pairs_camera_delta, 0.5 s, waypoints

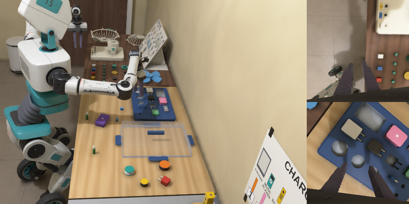R -95 -63 1954, 4 82 56, 58 44 -68, 62. L -539 -404 2224, -10 83 55, 95 -8 29, 26. Base. Camera 1091, 10 -83 -55

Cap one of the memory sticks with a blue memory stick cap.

R: position x=-77 y=+53 z=-80 rotation rx=-0.4 ry=-32.1 rz=-13.8 | L: position x=+0 y=+0 z=+0 rotation rx=+0.1 ry=+0.0 rz=+0.0 | base forward=+0 left=+0 turn_left=+0.0
